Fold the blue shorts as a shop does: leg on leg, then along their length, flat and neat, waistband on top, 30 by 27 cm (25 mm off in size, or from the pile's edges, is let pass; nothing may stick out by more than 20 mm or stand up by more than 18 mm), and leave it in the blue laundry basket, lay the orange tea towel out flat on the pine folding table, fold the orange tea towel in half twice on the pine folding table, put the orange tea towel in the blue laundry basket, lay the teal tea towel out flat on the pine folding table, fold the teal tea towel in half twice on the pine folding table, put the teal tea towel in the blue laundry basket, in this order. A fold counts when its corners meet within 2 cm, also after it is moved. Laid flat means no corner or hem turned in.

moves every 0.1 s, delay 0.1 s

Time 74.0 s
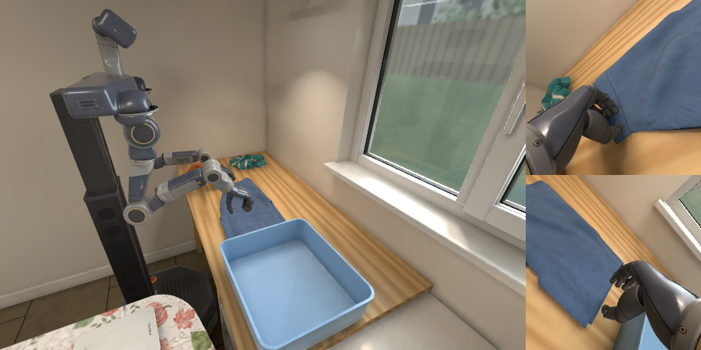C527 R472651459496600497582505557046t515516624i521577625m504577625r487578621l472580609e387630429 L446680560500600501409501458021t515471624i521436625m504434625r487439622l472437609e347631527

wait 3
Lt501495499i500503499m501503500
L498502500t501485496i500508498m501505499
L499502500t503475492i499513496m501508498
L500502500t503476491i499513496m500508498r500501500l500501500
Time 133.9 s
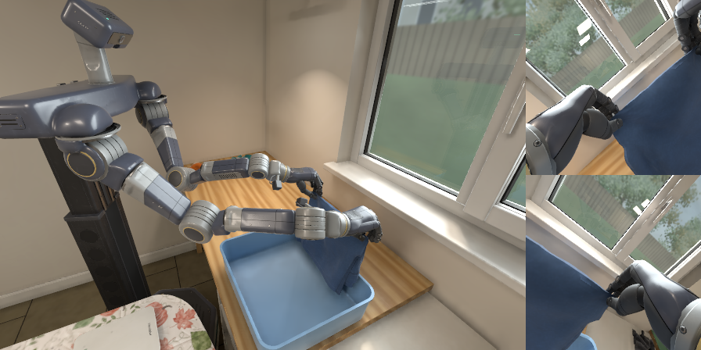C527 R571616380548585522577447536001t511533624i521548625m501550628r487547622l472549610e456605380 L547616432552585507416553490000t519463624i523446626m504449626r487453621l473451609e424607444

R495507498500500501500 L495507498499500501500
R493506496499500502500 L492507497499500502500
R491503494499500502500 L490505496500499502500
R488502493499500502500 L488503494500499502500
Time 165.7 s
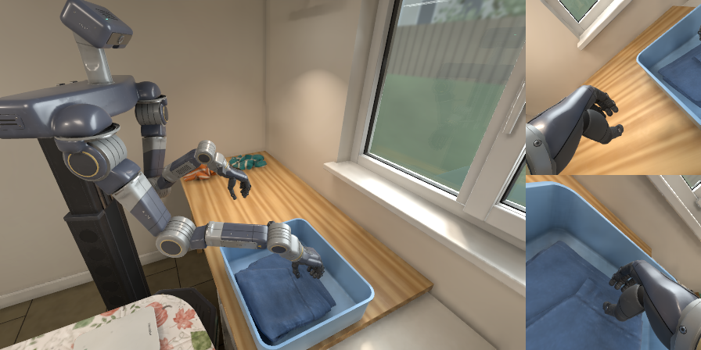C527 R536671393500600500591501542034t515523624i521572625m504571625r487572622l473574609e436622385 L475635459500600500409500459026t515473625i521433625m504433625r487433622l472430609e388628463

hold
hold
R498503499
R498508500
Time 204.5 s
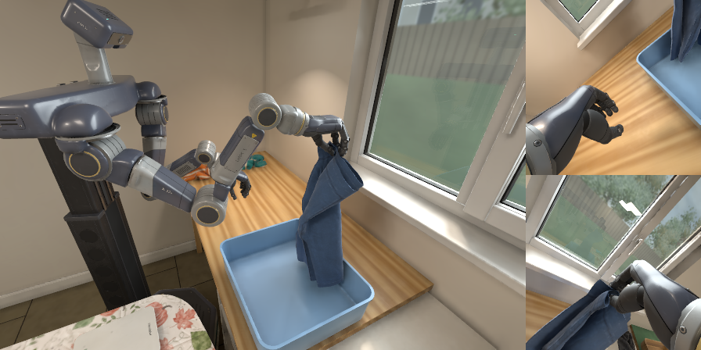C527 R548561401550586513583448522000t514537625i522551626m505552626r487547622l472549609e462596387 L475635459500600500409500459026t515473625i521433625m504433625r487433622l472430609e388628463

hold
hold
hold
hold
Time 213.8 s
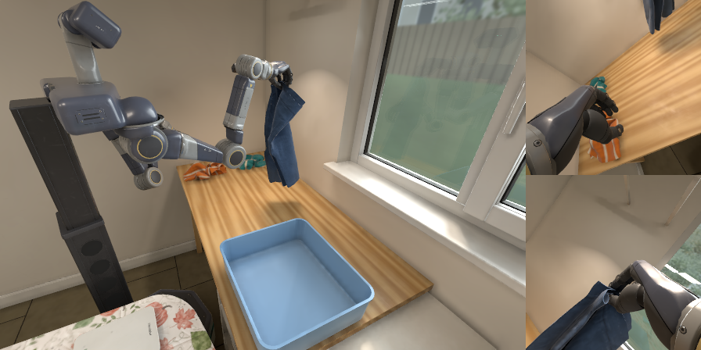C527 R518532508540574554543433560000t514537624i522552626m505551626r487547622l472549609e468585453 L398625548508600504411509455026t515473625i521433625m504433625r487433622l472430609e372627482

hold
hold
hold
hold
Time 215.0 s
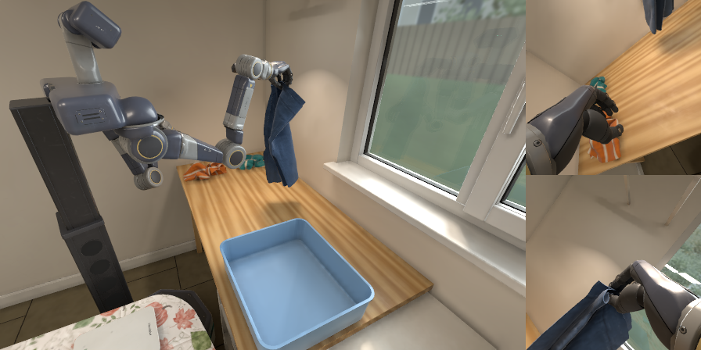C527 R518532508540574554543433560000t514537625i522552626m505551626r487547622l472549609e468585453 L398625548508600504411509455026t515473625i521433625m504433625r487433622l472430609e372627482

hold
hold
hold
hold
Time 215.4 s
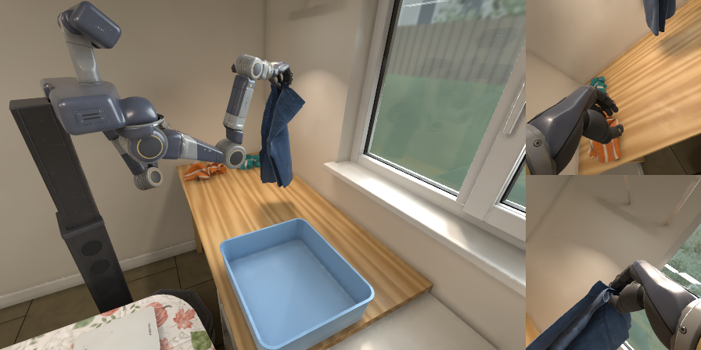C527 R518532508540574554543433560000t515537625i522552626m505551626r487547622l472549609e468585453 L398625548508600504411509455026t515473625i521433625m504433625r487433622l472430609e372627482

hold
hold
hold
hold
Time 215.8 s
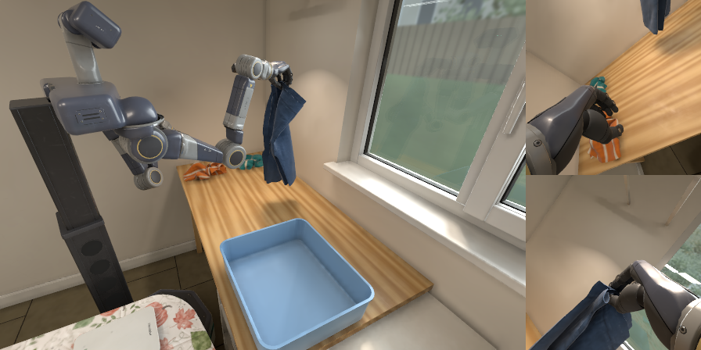C527 R518532508540574554543433560000t514537625i522552626m505551626r487547622l472549609e468585453 L398625548508600504411509455026t515473625i521433625m504433625r487433622l472430609e372627482

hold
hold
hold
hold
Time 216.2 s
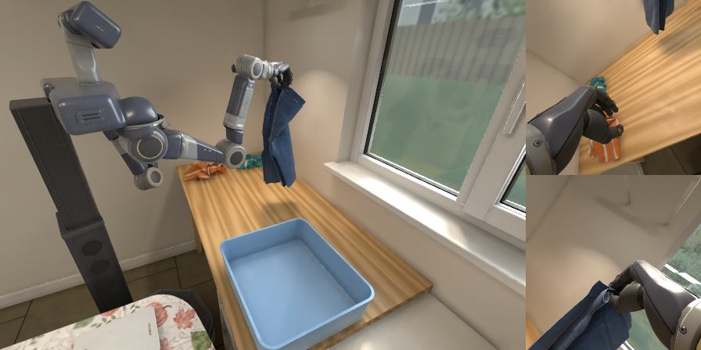C527 R518532508540574554543433560000t515537625i522552626m505551626r487547622l472549609e468585453 L398625548508600504411509455026t515473625i521433625m504433625r487433622l472430609e372627482

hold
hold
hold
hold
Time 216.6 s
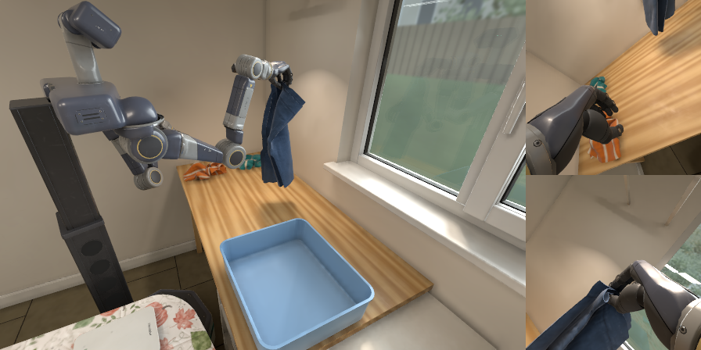C527 R518532508540574554543433560000t515537625i522552626m505551626r487547622l472549609e468585453 L398625548508600504411509455026t515473625i521433625m504433625r487433622l472430609e372627482

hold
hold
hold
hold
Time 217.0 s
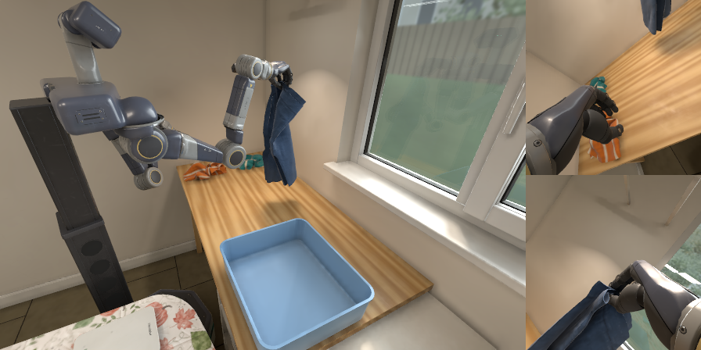C527 R518532508540574554543433560000t515537625i522552626m505551626r487547622l472549609e468585453 L398625548508600504411509455026t515473625i521433625m504433625r487433622l472430609e372627482

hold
R504500503500502500500
R509502508500504500500
R512503511501506499500
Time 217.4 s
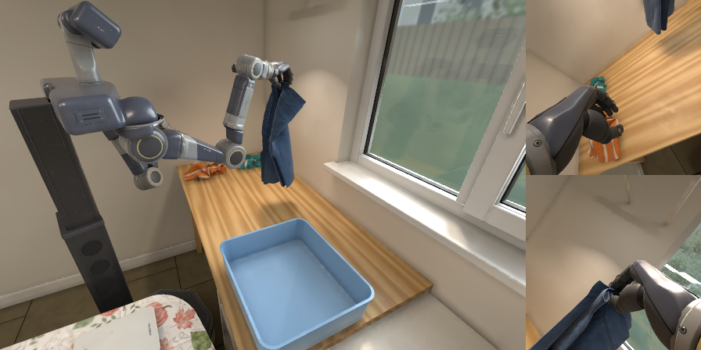C527 R519533509541574553545433559000t514537625i522552626m505551626r487547622l472549609e468585453 L398625548508600504411509455026t515473625i521433625m504433625r487433622l472430609e372627482

R513505512501507499500
R514507513501507500500
R514508514500508499500
R514510515500509499500
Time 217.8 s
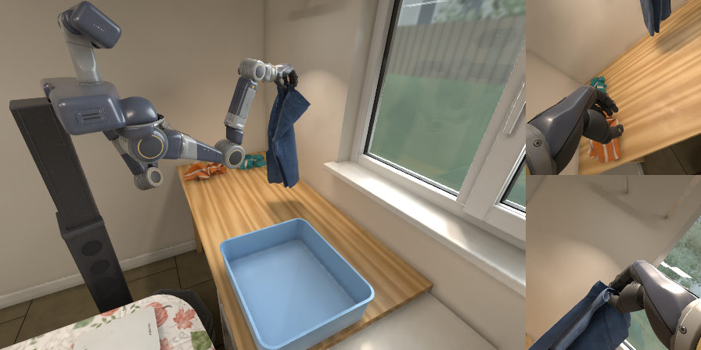C527 R526536515546574549551433554000t514537624i522552626m505551626r487547622l472549609e466586454 L398625548508600504411509455026t515473625i521433625m504433625r487433622l472430609e372627482

R514511515501509499500
R513513515501509499500
R511514514501509499500
R510516513501509499500
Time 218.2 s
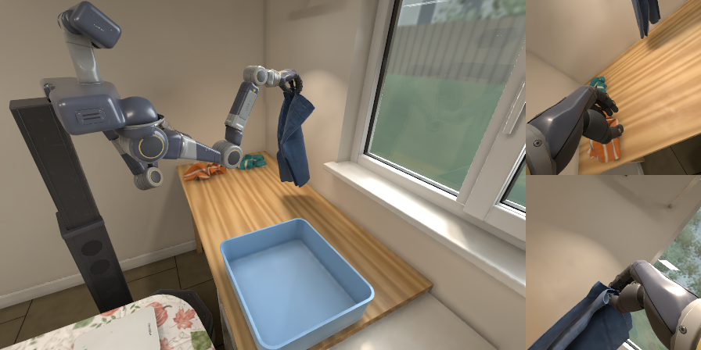C527 R534542522553573543557432546000t514537624i522551626m505551626r487547622l472549609e464588456 L398625548508600504411509455026t515473625i521433625m504433625r487433622l472430609e372627482

R509517513501509499500
R509518512500509499500
R507518512500508499500
R506519510501507500500
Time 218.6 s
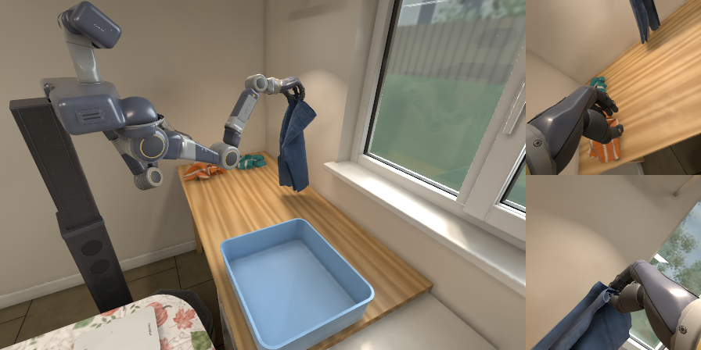C527 R539550527559573535562431538000t514537624i522551626m505551626r487547622l472549609e461590457 L398625548508600504411509455026t515473625i521433625m504433625r487433622l472430609e372627482

R505518508501507500500
R503516507500506499500
R501512505500505499500
R500506502
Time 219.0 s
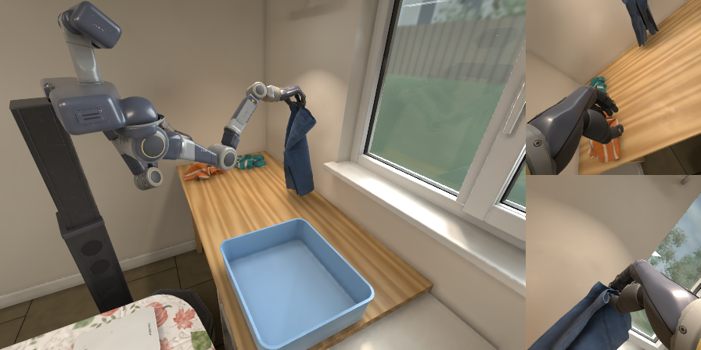C527 R541559531563572530565431531000t514537624i522551626m505551626r487547622l472549609e458591458 L398625548508600504411509455026t515473625i521433625m504433625r487433622l472430609e372627482

hold
hold
hold
hold
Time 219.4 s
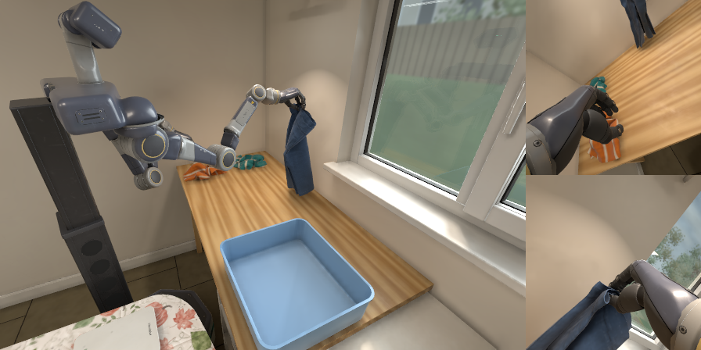C527 R541560532563572529565431530000t514537624i522551626m505551626r487547622l472549609e458591458 L398625548508600504411509455026t515473625i521433625m504433625r487433622l472430609e372627482

hold
R499498497
hold
R499499498
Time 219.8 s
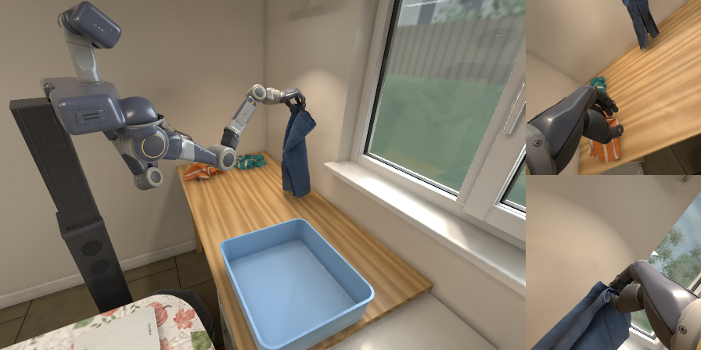C527 R541560532563572529565431530000t514537624i522551626m505551626r487547622l472549609e458592458 L398625548508600504411509455026t515473625i521433625m504433625r487433622l472430609e372627482

hold
hold
hold
hold
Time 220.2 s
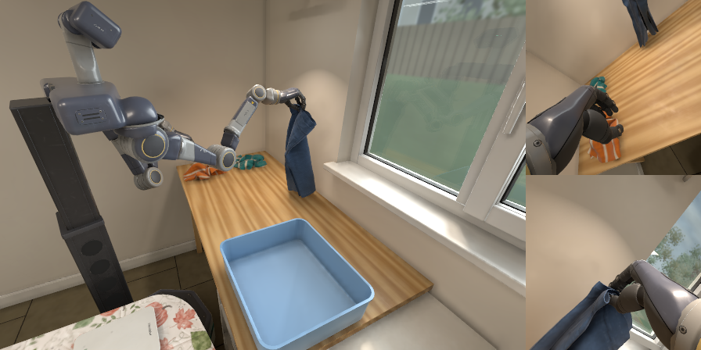C527 R542560532563572529565431530000t514537624i522551626m505551626r487547622l472549609e458592458 L398625548508600504411509455026t515473625i521433625m504433625r487433622l472430609e372627482

R498500498
R493507496500501501500
R487516493499501502500
R484519492499500502500
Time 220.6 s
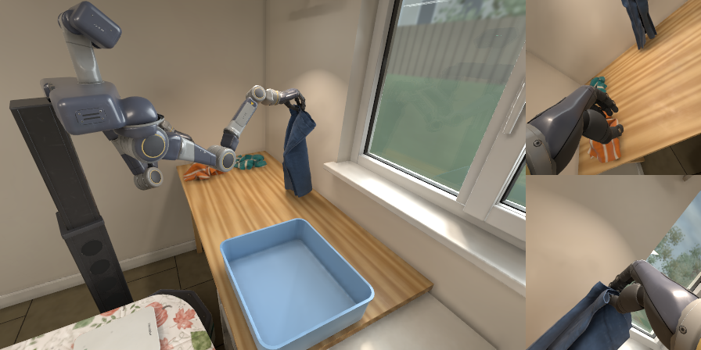C527 R540563531562573528566431530000t514537624i522551626m505551626r487547622l472549609e456595457 L398625548508600504411509455026t515473625i521433625m504433625r487433622l472430609e372627482

R483519491
R482517491499500502500
R482517490
R482516490499500502500
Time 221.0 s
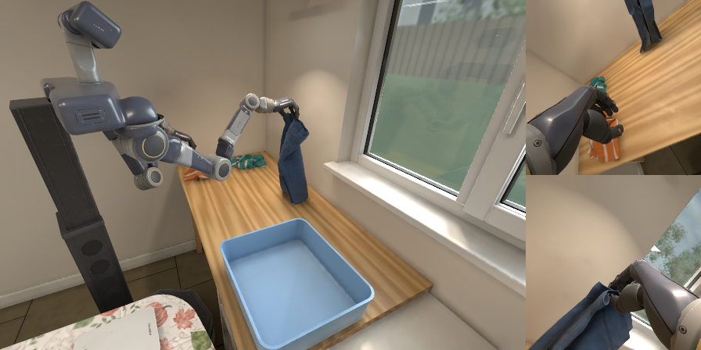C527 R532571527560575528568434531000t514537624i522551626m505551626r487547622l472549609e452603454 L398625548508600504411509455026t515473625i521433625m504433625r487433622l472430609e372627482

R481517490499500502500
R480516490499500502500
R481516490499500502500
R481516491499500502500
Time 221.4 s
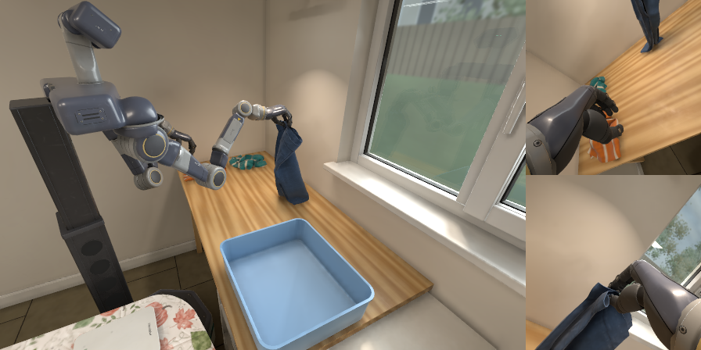C527 R524579523558577527570436532000t514537624i522551626m505551626r487547622l472549609e447610450 L398625548508600504411509455026t515473625i521433625m504433625r487433622l472430609e372627482

R481517491499500502500
R481517491499500502500
R482517491499500502500
R482517491499500502500
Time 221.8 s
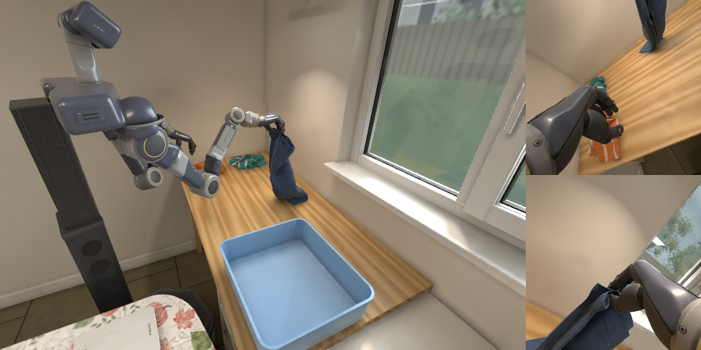C527 R517586520556578526571438533000t514537624i522551626m505551626r487547622l472549609e443615446 L398625548508600504411509455026t515473625i521433625m504433625r487433622l472430609e372627482

R482517491499500502500
R482517491499500502500
R482517491499500502500
R481517491499500502500
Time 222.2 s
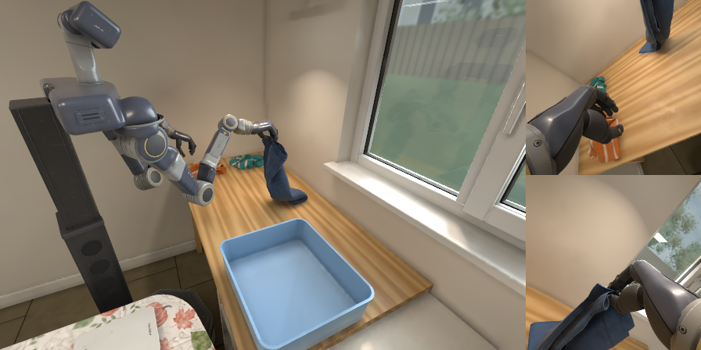C527 R509594517554580525573440533000t514537624i522551626m505551626r487547622l472549609e437621441 L398625548508600504411509455026t515473625i521433625m504433625r487433622l472430609e372627482

R482517491499500502500
R482518491499500502500
R482518491499500502500
R482518491499500502500
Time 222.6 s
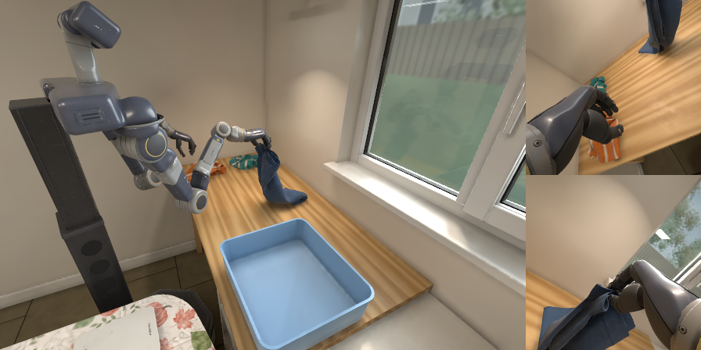C527 R500604513551582524575443534000t514537624i522551626m505551626r487547622l472549609e431626433 L398625548508600504411509455026t515473625i521433625m504433625r487433622l472430609e372627482

R482517491499500502500
R482517492499500502500
R482518492498500502500
R482518491
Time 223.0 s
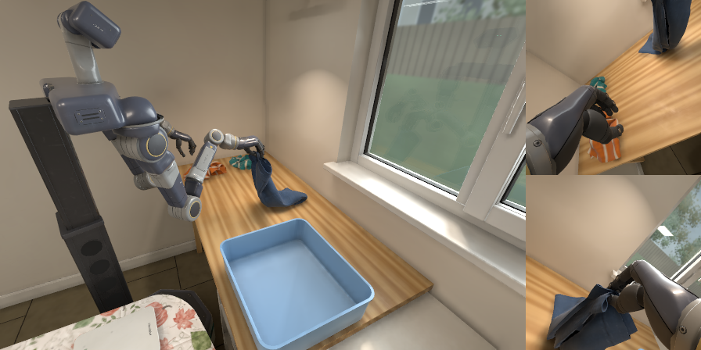C527 R492612510549584523576446535000t514537624i522551626m505551626r487547622l472549609e426629426 L398625548508600504411509455026t515473625i521433625m504433625r487433622l472430609e372627482

R482518491499500502500
R482518491499500502500
R482518491499500502500
R482518492499500502500
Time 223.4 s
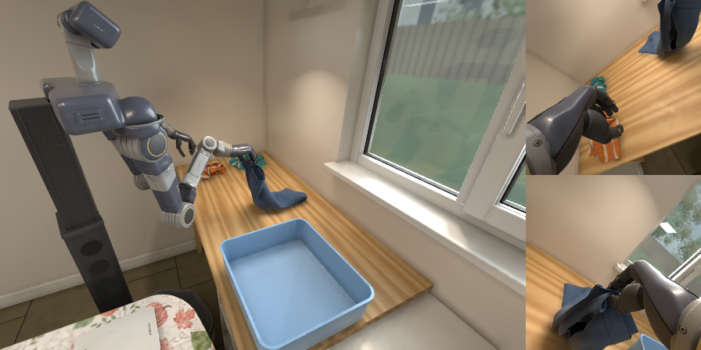C527 R484621506547586522578448536000t514537624i522551626m505551626r487547622l472549609e422631419 L398625548508600504411509455026t515473625i521433625m504433625r487433622l472430609e372627482

R483518492499501502500
R483518492499501502500
R483517492499500502500
R490510495
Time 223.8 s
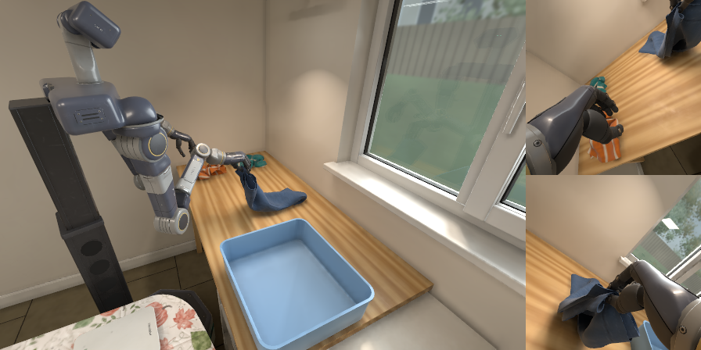C527 R477629503545587520579451536000t514537624i522551626m505551626r487547622l472549609e419632412 L398625548508600504411509455026t515473625i521433625m504433625r487433622l472430609e372627482

R497503498
hold
R499499499
hold
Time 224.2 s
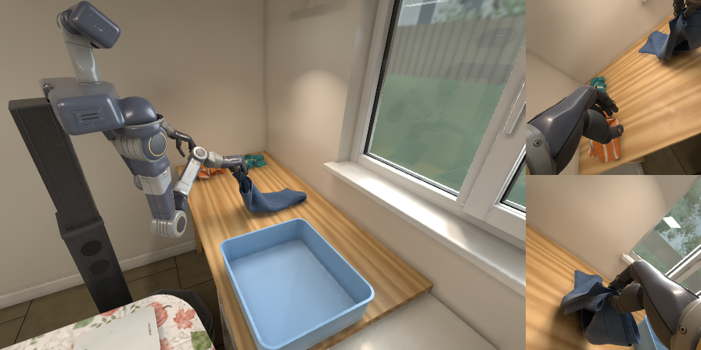C527 R475631502544588520580452536000t514537624i522551626m505551626r487547622l472549609e419632412 L398625548508600504411509455026t515473625i521433625m504433625r487433622l472430609e372627482

hold
hold
hold
hold
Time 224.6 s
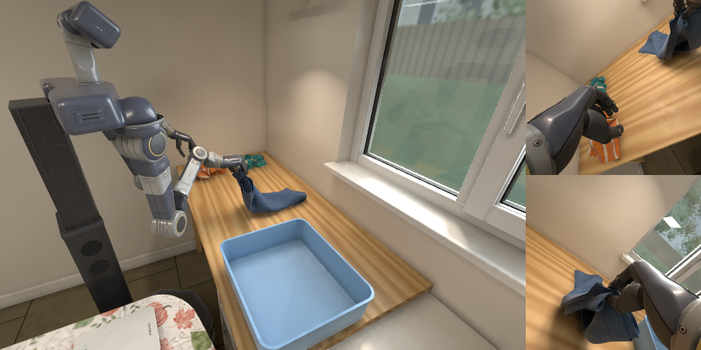C527 R475631502544588520580452536000t514537624i522551626m505551626r487547622l472549609e419632412 L398625548508600504411509455026t515473625i521433625m504433625r487433622l472430609e372627482

hold
hold
hold
hold
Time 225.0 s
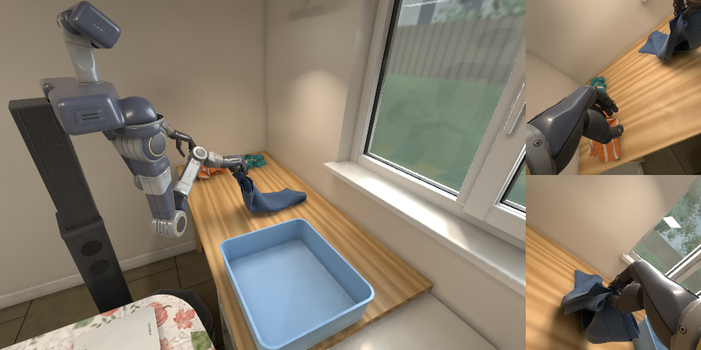C527 R475631502544588520580452536000t514537624i522551626m505551626r487547622l472549609e419632412 L398625548508600504411509455026t515473625i521433625m504433625r487433622l472430609e372627482

hold
hold
hold
hold
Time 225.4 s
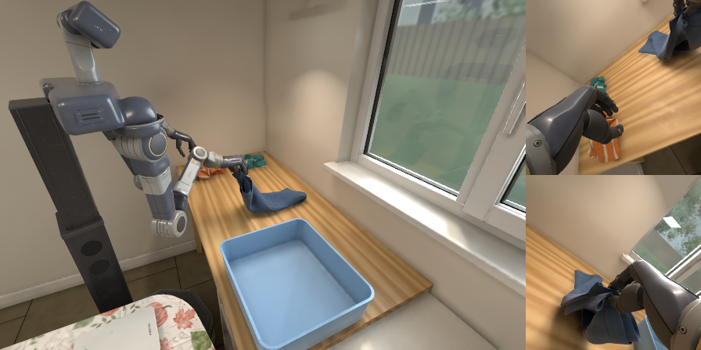C527 R475631502544588520580452536000t514537624i522551626m505551626r487547622l472549609e419632412 L398625548508600504411509455026t515473625i521433625m504433625r487433622l472430609e372627482

hold
hold
hold
hold
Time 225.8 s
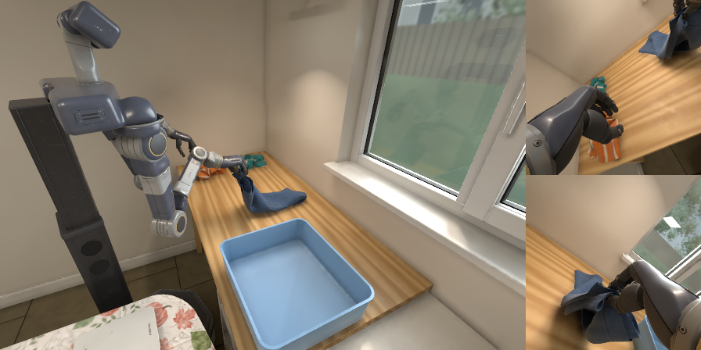C527 R475631502544588520580452536000t514537624i522551626m505551626r487547622l472549609e419632412 L398625548508600504411509455026t515473625i521433625m504433625r487433622l472430609e372627482

hold
hold
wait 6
R493506497500500501500
R487513494
